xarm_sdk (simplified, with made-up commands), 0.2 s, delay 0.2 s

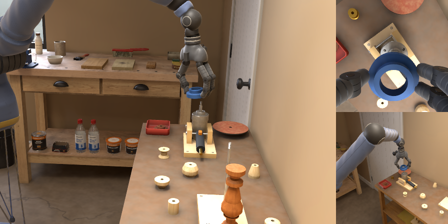R 468 -877 1086, 7 -10 -99, -5 -99 9, 67, tips 0 -44 176, 15 45 178, -15 45 178. Base. Camera -794 -1697 1504, 76 57 -32, 61 -79 4
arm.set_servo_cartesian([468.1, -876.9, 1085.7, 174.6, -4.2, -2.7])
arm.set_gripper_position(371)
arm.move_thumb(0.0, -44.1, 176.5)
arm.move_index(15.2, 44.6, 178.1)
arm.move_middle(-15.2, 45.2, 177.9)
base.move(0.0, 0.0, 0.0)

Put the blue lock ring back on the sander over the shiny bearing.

arm.set_servo_cartesian([486.9, -889.3, 1066.0, 179.1, -0.7, 2.0])
arm.set_gripper_position(288)
arm.move_thumb(0.0, -27.2, 173.5)
arm.move_index(15.2, 30.2, 176.2)
arm.move_middle(-15.2, 31.6, 176.0)
base.move(0.1, 0.0, 0.0)
